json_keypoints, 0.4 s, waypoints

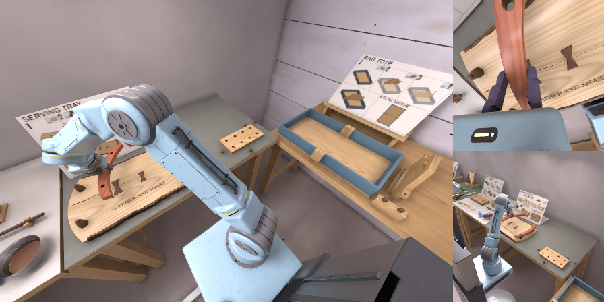R 571 321 114, 34 -13 -93, -31 -95 2, 34. Base. Camera 4 139 616, 54 -39 -75, -58 -81 0
{"arm": {"points": [529.6, 335.8, 226.1, 579.0, 346.4, 113.9, 562.1, 294.8, 114.7]}, "base": [0.0, 0.0, 0.000]}

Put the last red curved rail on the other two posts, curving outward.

{"arm": {"points": [514.0, 449.6, 223.9, 558.5, 454.8, 112.0, 556.4, 433.5, 112.2]}, "base": [0.0, 0.2, 0.000]}
